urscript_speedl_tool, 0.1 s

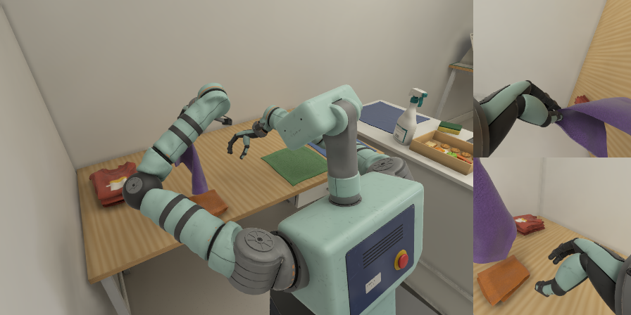R -25 561 884, -39 82 -42, -73 0 68, 46, tips 13 10 104, 18 68 105, 3 69 105. L -190 400 782, -53 85 2, 37 25 -90, 0, tips 13 -31 105, 17 -43 106, 4 -40 106. Base. Camera 1523, -2 55 84, 100 4 0

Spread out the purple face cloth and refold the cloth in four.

speedl(in_tool([0.000, 0.000, 0.000, 0.00, 0.00, 0.00]), a=5) # right
rq_move(108) # right
set_thumb([0.000, 0.000, 0.000]) # right
set_index([0.000, 0.000, 0.000]) # right
set_middle([0.000, 0.000, 0.000]) # right
speedl(in_tool([-0.020, 0.001, 0.015, -0.15, -0.45, 0.07]), a=5) # left
rq_move(255) # left
set_thumb([0.000, 0.000, 0.000]) # left
set_index([0.000, 0.000, 0.000]) # left
set_middle([0.000, 0.000, 0.000]) # left
set_base([0.000, 0.000, 0.00])
